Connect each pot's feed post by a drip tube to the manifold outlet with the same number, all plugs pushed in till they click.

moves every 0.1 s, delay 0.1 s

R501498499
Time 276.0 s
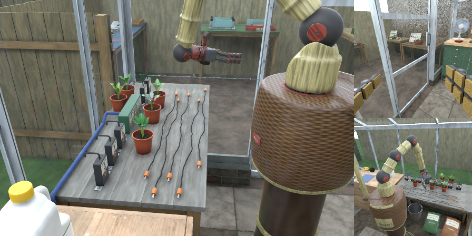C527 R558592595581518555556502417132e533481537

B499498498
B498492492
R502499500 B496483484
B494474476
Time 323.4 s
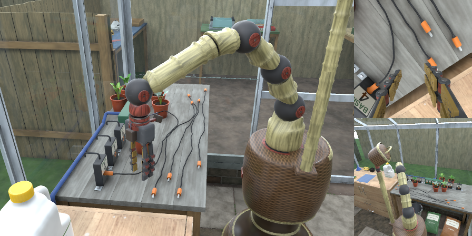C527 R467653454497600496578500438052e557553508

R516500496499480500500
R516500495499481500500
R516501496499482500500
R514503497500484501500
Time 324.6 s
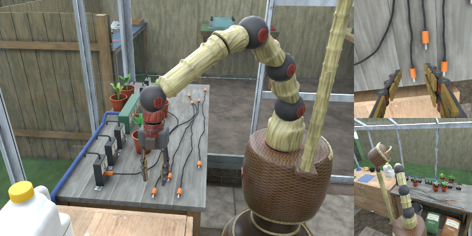C527 R478657450499600493598500482052e562550508

R500505499500496500477
R499512498499492500500
R500516499
R501513501500498500500
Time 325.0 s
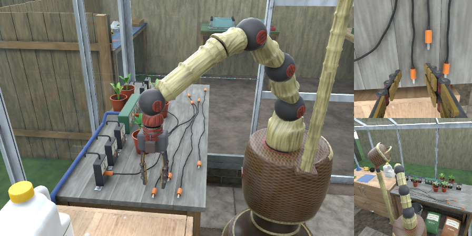C527 R478662450500600492599500489052e560552507

R502511501
R501509501
R501507501
R501504501
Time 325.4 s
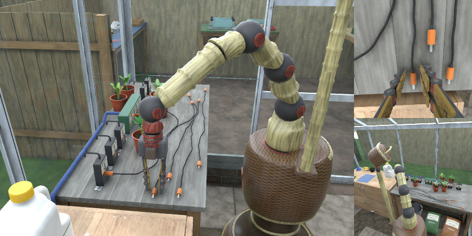C527 R478667450500600493599500489029e559553506

hold
R501500501500500500471
hold
hold
hold
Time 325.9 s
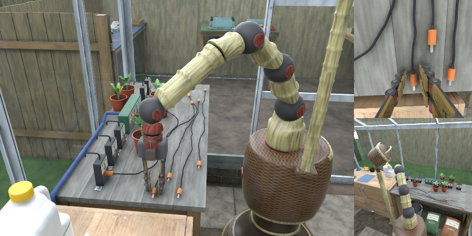C527 R478667450500600493599499489029e559553506

hold
hold
hold
hold
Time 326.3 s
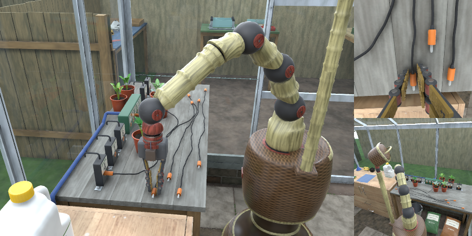C527 R478667450500600493599499489014e558554506

hold
hold
hold
hold
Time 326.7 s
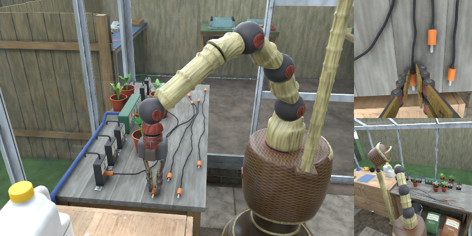C527 R478667450500600493599499489013e559554506

hold
hold
R501487503499500501500
R502476507499501503500
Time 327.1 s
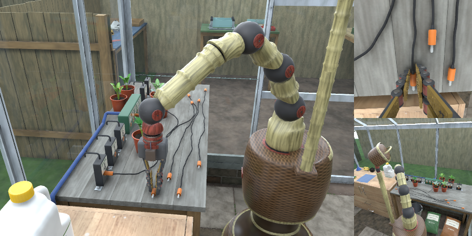C527 R478667450500600493599499489013e559554506

R505472519496504507500
R508478531494508511500
R508486537493511513500
R507491535493512514500
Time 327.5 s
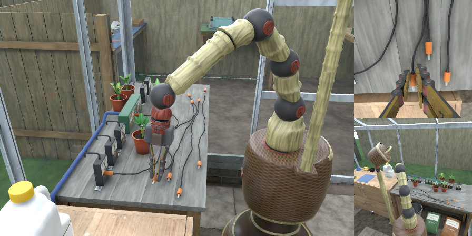C527 R480658461484598486597512478013e572542517

R507497533493513513500
R507497533493514512500
R507496534493514512500
R507495535492514513500
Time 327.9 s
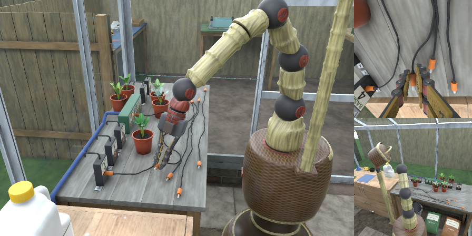C527 R482657473466592481588525460013e582536525

R507496536492514512500
R507497538492514511500
R506497543493515507500
R506498549494517502500
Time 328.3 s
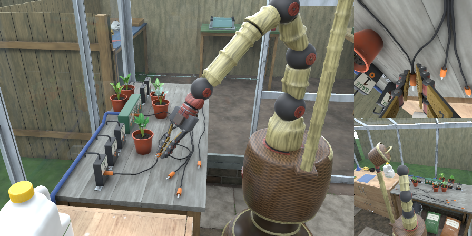C527 R484656488447582479573532440013e594533533

R505498554494519499500
R504499556494520497500
R502499556495520497500
R499499556495519497500
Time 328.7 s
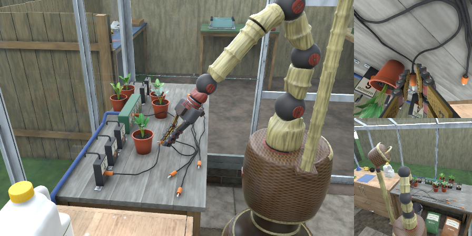C527 R486656510443581486555524420013e601531539

R496500556496519496500
R493500554496519494500
R490500548497517491500
R488500541497515487500
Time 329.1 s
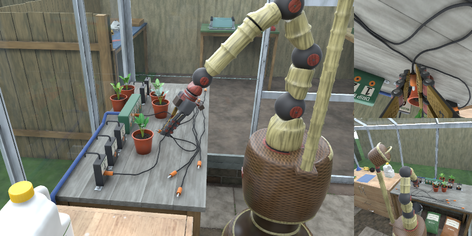C527 R484657532446584495532515407013e601531542

R485501536497514485500
R484501534497514485500
R482501532497514485500
R482501531497514486500
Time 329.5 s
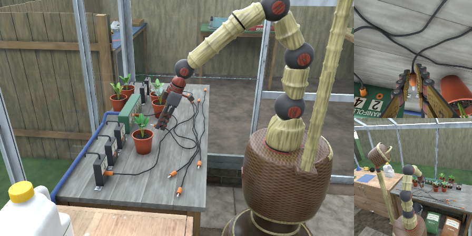C527 R477658546464593500515505401013e590533545

R481502529498513486500
R479502529498513486500
R477502528498510487500
R476502525498507489500
